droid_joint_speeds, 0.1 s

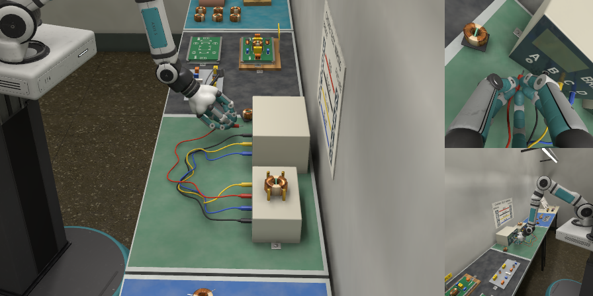R joints -28 48 121 12 -35 105, 586 247 60, 67 22 -71, 9 -97 -22, 12, tips 0 -14 147, 13 -4 147, 8 11 147, -8 12 146, -13 -4 146. Torso joints 777. Base. Camera 1148 -1272 1037, -30 78 -55, 94 35 -1

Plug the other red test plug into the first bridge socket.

[-0.01, 0.01, -0.02, 0.01, 0.01, -0.01, 0.94, 0.000, 0.000, 0.000, 0.000, 0.000, 0.000, 0.000, 0.000, 0.000, 0.000, 0.000, 0.000, 0.000, 0.000, 0.000, 0.000, 0.000, 0.000, 0.00]
